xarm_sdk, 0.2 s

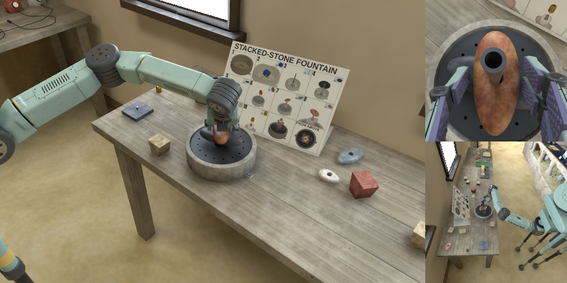R 747 -351 143, 42 36 -83, 65 -76 0, 63. Base. Camera 123 -852 785, 57 49 -66, 65 -76 0
arm.set_servo_cartesian([747.1, -350.7, 142.9, -179.7, -34.0, 40.0])
arm.set_gripper_position(447)
base.move(0.0, 0.0, 0.0)

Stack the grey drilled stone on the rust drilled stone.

arm.set_servo_cartesian([747.1, -350.6, 142.8, -179.7, -34.0, 40.0])
arm.set_gripper_position(551)
base.move(0.0, 0.1, 0.0)
